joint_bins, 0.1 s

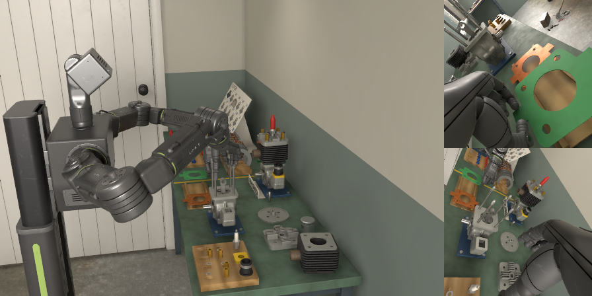R joints 120 71 -95 114 118 -68 -13, 444 -216 285, 3 5 -100, 53 85 5, 81, tips 13 -10 103, 18 89 104, 3 90 105, -11 90 102, -24 88 86. L joints 80 67 -89 93 122 -69 -74, 475 284 56, 0 0 -100, 2 100 0, 8, tips 14 -24 90, 15 -53 91, 5 -37 58, -8 -34 51, -18 -34 46. Torso joints 621. Base. Camera 237 -1392 776, 16 93 -34, 98 -18 -2

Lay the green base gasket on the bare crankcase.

125 131 131 124 140 132 113 255 128 128 128 128 128 128 128 128 128 128 128 128 128 128 128 138 126 129 132 128 126 140 19 128 128 128 128 128 128 128 128 128 128 128 128 128 128 128 128 128 128 128
